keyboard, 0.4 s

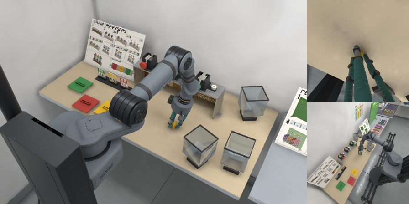R 102 1137 1019, -20 98 8, 79 11 60, 40. Base. Camera 1164, 0 69 72, 100 1 0

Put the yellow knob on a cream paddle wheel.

> x40
